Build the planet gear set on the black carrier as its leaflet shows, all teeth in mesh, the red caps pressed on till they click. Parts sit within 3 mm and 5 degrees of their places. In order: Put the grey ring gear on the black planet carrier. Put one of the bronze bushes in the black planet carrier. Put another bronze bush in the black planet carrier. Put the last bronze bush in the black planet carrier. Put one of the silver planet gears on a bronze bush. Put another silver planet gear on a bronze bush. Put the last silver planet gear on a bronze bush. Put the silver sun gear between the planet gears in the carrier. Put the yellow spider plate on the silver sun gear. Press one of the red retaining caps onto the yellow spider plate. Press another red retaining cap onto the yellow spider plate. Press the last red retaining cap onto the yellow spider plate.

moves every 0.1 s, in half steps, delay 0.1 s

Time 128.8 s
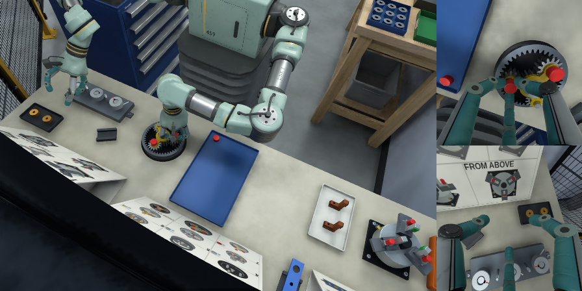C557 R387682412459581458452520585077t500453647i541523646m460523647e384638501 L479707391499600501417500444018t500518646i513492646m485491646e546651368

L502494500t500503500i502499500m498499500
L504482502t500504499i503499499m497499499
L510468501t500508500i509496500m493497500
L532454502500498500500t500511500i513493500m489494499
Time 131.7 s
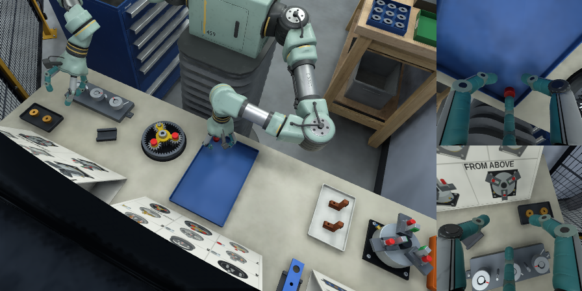C557 R387682412459581458452520585077t500453647i541523646m460523647e384638501 L517714390500600500422500437048t500532646i528484646m472484645e583656365

L507504483
L506504477m500500502
L506504477
L505498484m503501501
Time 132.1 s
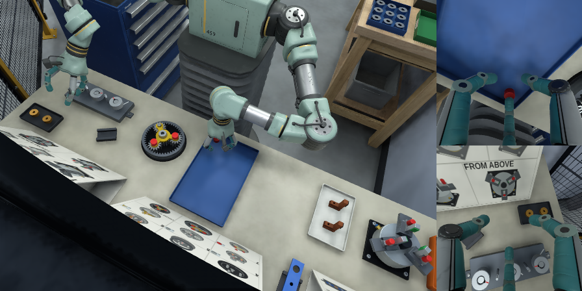C557 R387682412459581458452520585077t500453647i541523646m460523647e384638501 L517714387500600501422500437051t500532646i528484646m468482647e585656366

L506492494m504503501
L501488510m505503500
L498484528m504502500
L495484540m501500499
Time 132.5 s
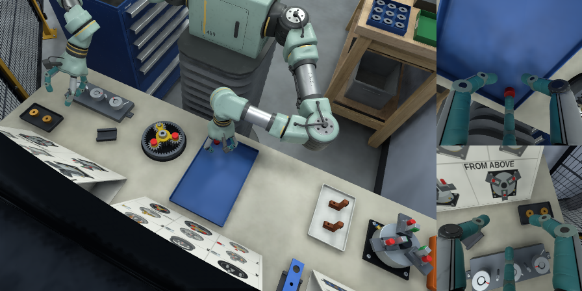C557 R387683411459581458452520585077t500453647i541523646m460523647e384638501 L517713388500600500422500437048t500532646i528484646m473484647e584655365

L495488542m499500499
L496492530
hold
hold
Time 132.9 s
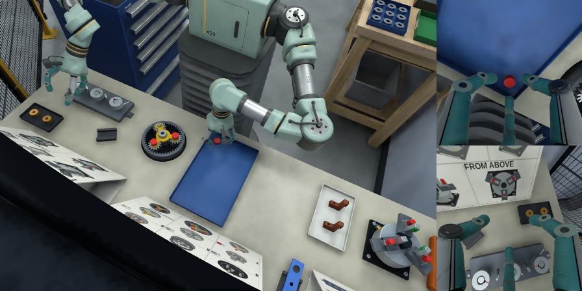C557 R387682412459581458452520585077t500453647i541523646m460523647e384638501 L517712393500600499422499437048t500532646i528484646m472484646e581655365

hold
hold
L502508504t500497500i497501500m503501500
L503518508t500496500i497502500m504502500
L503524508502500500500i497502500
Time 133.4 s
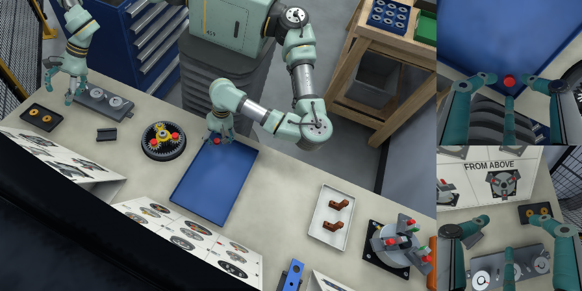C557 R387682412459581458452520585077t500453647i541523646m460523647e384638501 L516713394500600499422499437045t500530646i526485646m474485646e580656365

L502526506t500496500i497502500m504502500
L502520502t500496500i497502500m504502500
L502514502t500496500i497502500m504502500
L502508502t500496500i497502500m504502500
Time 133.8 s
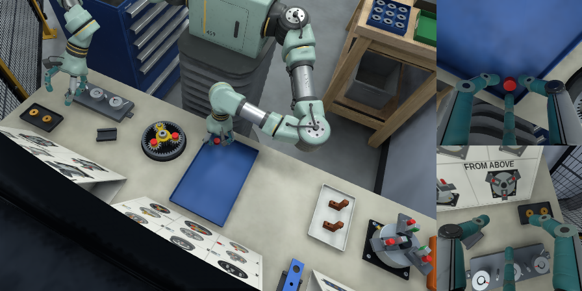C557 R387682412459581458452520585077t500453647i541523646m460523647e384638501 L516717394500600500422500437035t500525646i523487646m478487646e581659366

Lt500496500i497502500m504502500
Lt500496500i497502500m504502500
Lt500496500i497502500m504502500
Lt500496500i497502500m504502500
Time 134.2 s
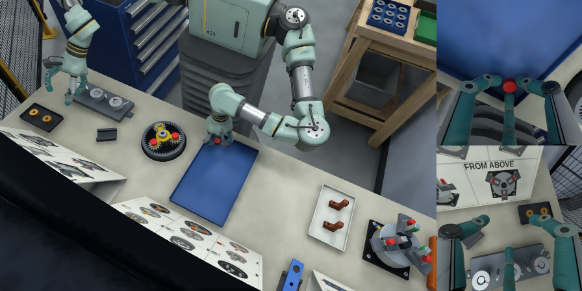C557 R387682412459581458452520585077t500453647i541523646m460523647e384638501 L516718394500600500422500437026t500520646i520489646m482490646e581659366

Lt500496500i497502500m504502500
Lt500496500i496502500m504502500
Lt500501500m499500500
Lt500496498i495503497m506504497
Lt500488494i485508492m515509491
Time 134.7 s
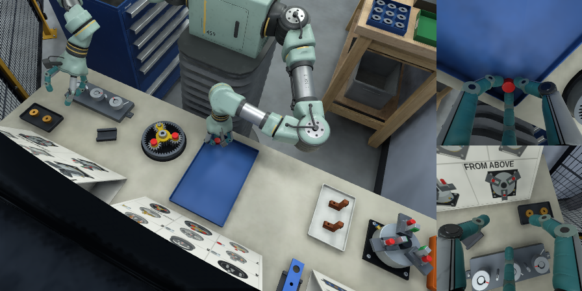C557 R387682412459581458452520585077t500453647i541523646m460523647e384638501 L516718394500600500422500437022t500519647i517490647m484491647e581659366

Lt500480490i477513485m525514484
Lt500480489i477513485m525514483
L502490502
L502476502i477513485
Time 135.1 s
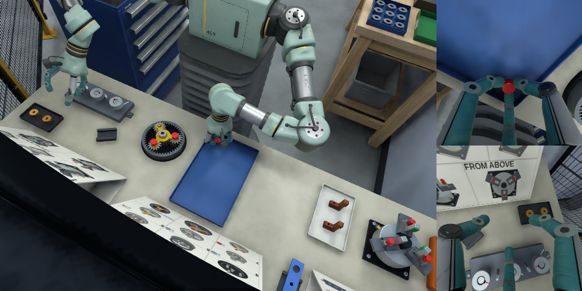C557 R387682412459581458452520585077t500453647i541523646m460523647e384638501 L516718394500600500422500437017t500516645i515491645m486492645e581659366

L502454502
L500432502
L480420503
L448420508
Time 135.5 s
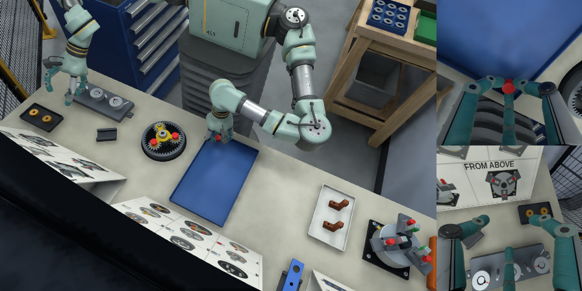C557 R387682412459581458452520585077t500453647i541523646m460523647e384638501 L516710394500600500422500437017t500516645i515491645m486491645e579653364

L411438513
L385464516
L371484519
L367494520e365502520
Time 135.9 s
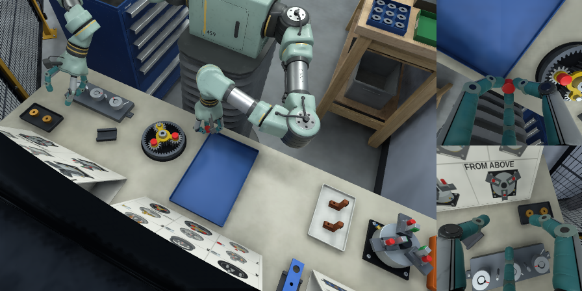C557 R387682412459581458452520585077t500453647i541523646m460523647e384638501 L501701397500600500422500437017t500516645i515491645m486491645e560648364

L373496519
L383498519
L397498518
L409498515
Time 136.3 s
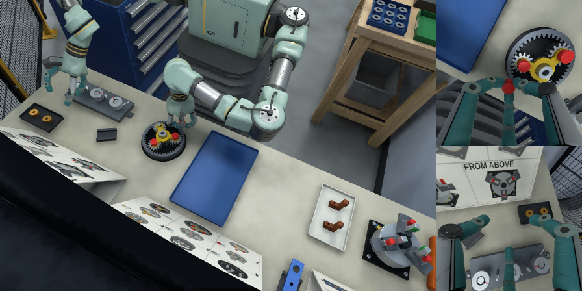C557 R386683412459581458452520585077t500453647i541523646m460523647e384638501 L481700400501600501422501437017t500516645i515491645m486491645e544648368

L423500512
L436504509
L454506507
L470510506m523515484
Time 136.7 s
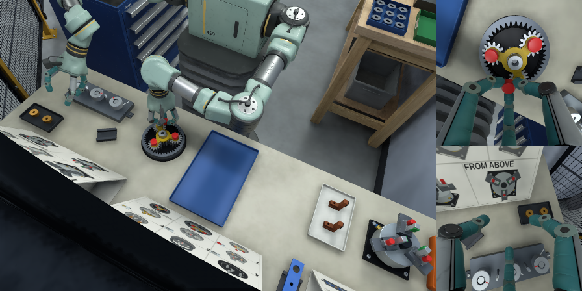C557 R387682412459581458452520585077t500453647i541523646m460523647e384638501 L466701403501600500422501437017t500516645i515491645m486491645e529647374

L486510503
hold
hold
L502498502
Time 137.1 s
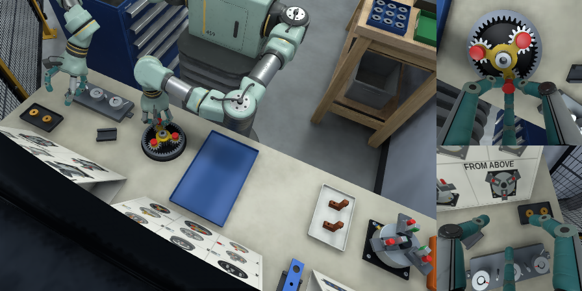C557 R387682412459581458452520585077t500453647i541523646m460523647e384638501 L463703403500600500422500437017t500516645i515491645m486492645e527648375

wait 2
L502500500
L502504500
L502508500
L502510500
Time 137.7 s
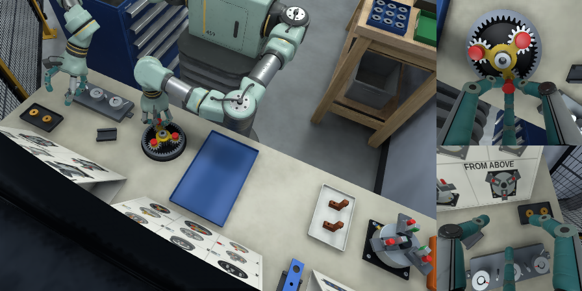C557 R387682412459581458452520585077t500453647i541523646m460523647e384638501 L462703403500600500422500437017t500516645i515491645m486492645e527649375

L502512500
L502512500
L502512500
L502510502
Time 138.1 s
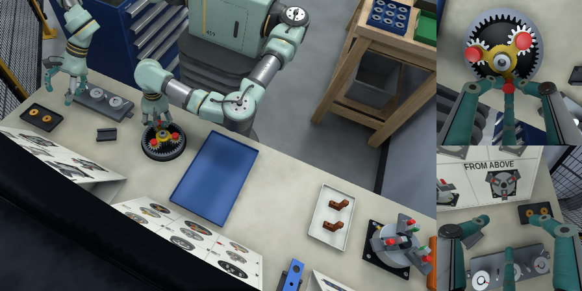C557 R387682412459581458452520585077t500453647i541523646m460523647e384638501 L462706403500600500422500437017t500516645i515491645m486492645e527650376

L502512500
L502516500
L502512500
L504512500
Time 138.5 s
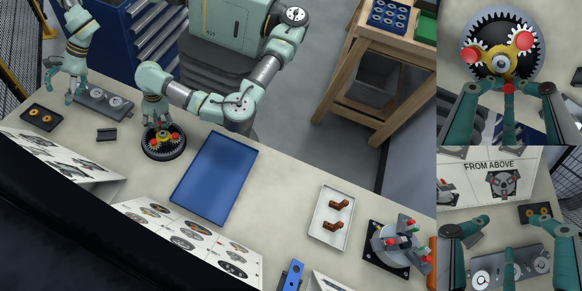C557 R387682412459581458452520585077t500453647i541523646m460523647e384638501 L462707403500600500422500437017t500515645i515491645m486492645e527651376

L504516500
L502498500
Li479513487
hold
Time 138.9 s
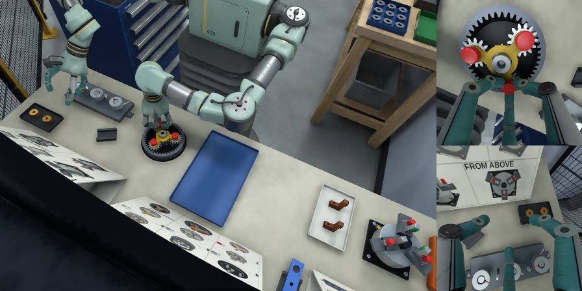C557 R387682412459581458452520585077t500453647i541523646m460523647e384638501 L462708403500600500422500437017t500515645i515491644m486492645e527651376

hold
hold
hold
L502494500
L502492500m524515483
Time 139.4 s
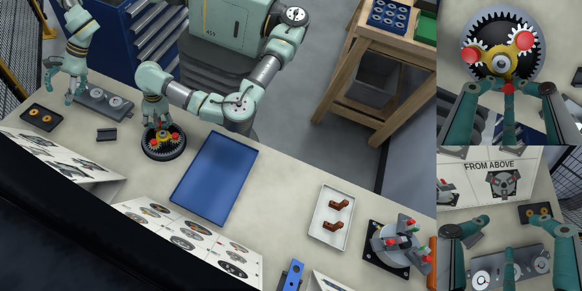C557 R387682412459581458452520585077t500453647i541523646m460523647e384638501 L462708403500600500422500437017t500515645i515491645m486492645e527651376

hold
L502492500
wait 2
L502494500t500491496i488507494m513508493
L502496500t500500499i499500500m501500500
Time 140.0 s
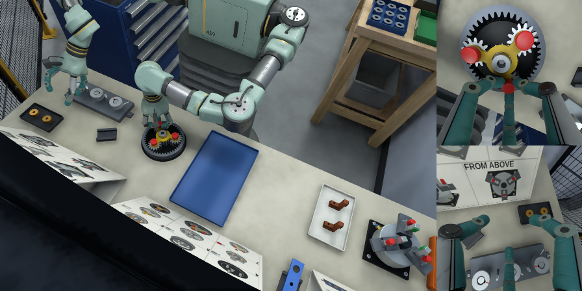C557 R387682412459581458452520585077t500453647i541523646m460523647e384638501 L462707403500600500422500437017t500516645i515491645m486492646e527651376

Lt500501500i501499500m499499500
L502492500t500502500i502499500m498499500
L504480500t500503500i503499500m497499500
L506462500t500509500i507497500m492496500
L520438493t500518501i515492501m484491500
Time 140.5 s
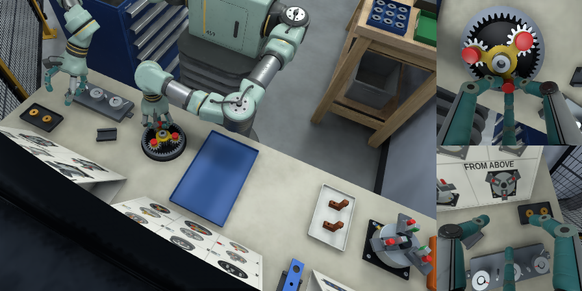C557 R387682412459581458452520585077t500453647i541523646m460523647e384638501 L462706403500600500422500437025t500519645i518489646m482490646e527649375

L537420483498500500500t500522501i518490501m481489500
L564422469492500505500m486492500
L589436455485500509500
L608456446477500512500
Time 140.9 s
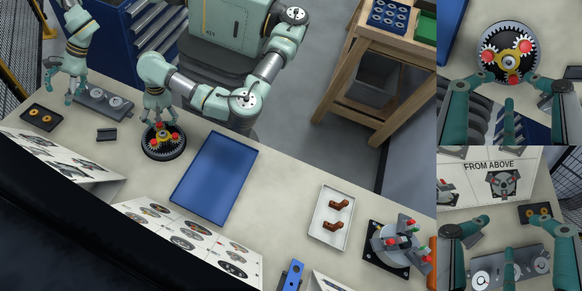C557 R387682412459581458452520585077t500453647i541523646m460523647e384638501 L469694399498600497422497437066t500541647i535480647m464479647e536640370

Re502502496 L618468439473500514500e621478461
L620476439471500514500
L620478439469500516500
L618478441469500514500
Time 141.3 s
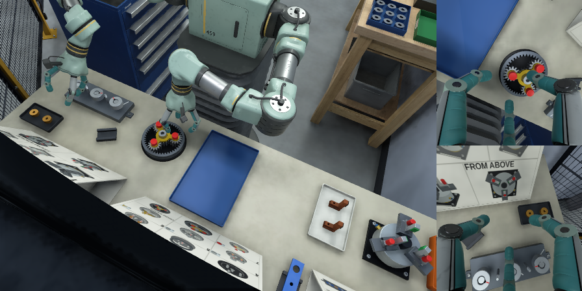C557 R387682412459581458452520585077t500453647i541523646m460523647e384638501 L488688387489598482423480439069t500543646i537479647m463479647e558636364

L614480444471500514500
L607480448473500514500
L597482451475500512500
L585484458479500512500
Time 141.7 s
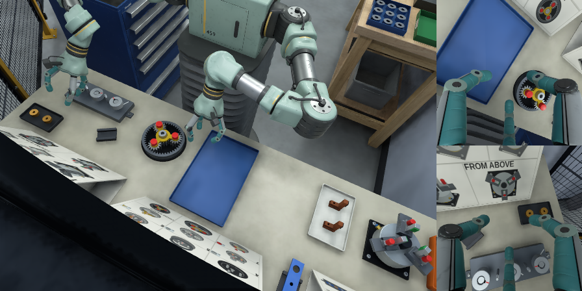C557 R387682412459581458452520585077t500453647i541523646m460523647e384638501 L506685376480592466426463444069t500543646i537479647m463479647e581634363

L573486463481500509500
L562488469484500507500
L550490476486500505500
L539492481490500505500
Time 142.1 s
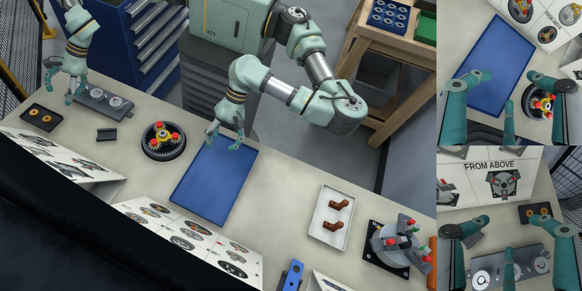C557 R387682412459581458452520585077t500453647i541523646m460523647e384638501 L518683369475586456428453449069t500543646i537479647m463479647e597634366

L527494488
L518496493496500502500
hold
hold
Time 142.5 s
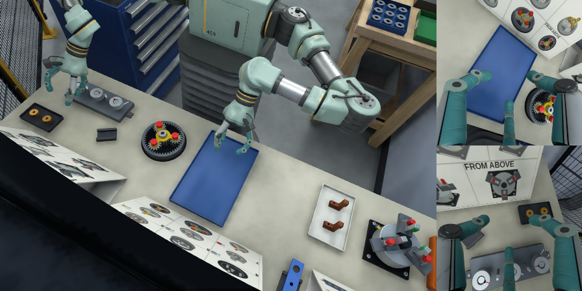C557 R387682412459581458452520585077t500453647i541523646m460523647e384638501 L522682367473584453429449451069t500543646i537479647m463479647e603634368

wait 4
L500498504
hold
hold
hold
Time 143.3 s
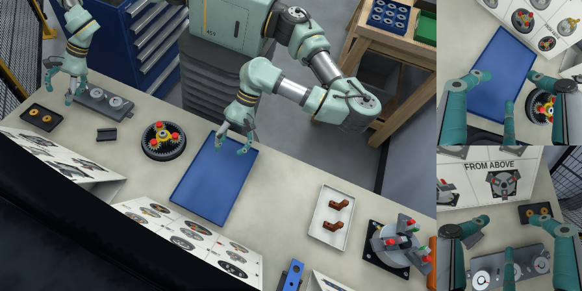C557 R387682412459581458452520585077t500453647i541523646m460523647e384638501 L522682367473584453429449451069t500543646i537479647m463479647e602634367

hold
hold
hold
hold
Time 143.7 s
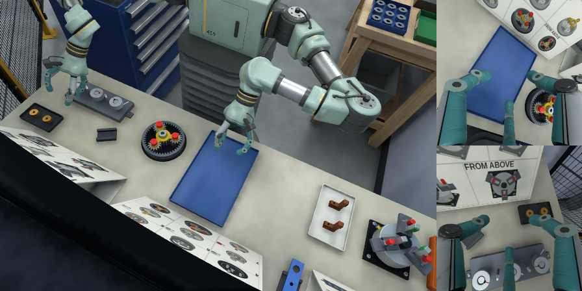C557 R387682412459581458452520585077t500453647i541523646m460523647e384638501 L522682367473584453429449451069t500543646i537479647m463479647e602634367

hold
hold
hold
hold
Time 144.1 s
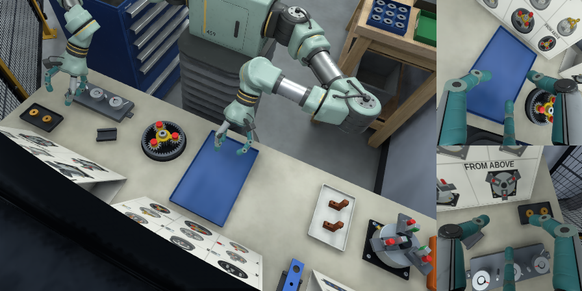C557 R387682412459581458452520585077t500453647i541523646m460523647e384638501 L522682367473584453429449451069t500543646i537479647m463479647e602634367

done
